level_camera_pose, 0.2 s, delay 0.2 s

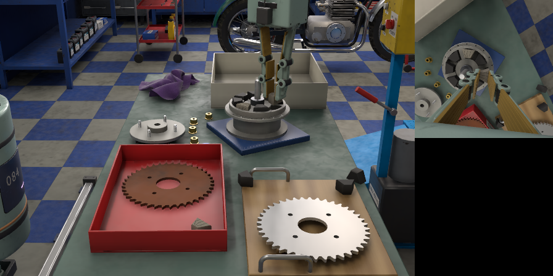R 162 423 1246, 1 100 0, 74 -1 -67, 22. Camera 561, 0 41 91, 100 1 0
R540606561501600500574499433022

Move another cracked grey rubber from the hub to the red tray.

R540592561500600500574499433015
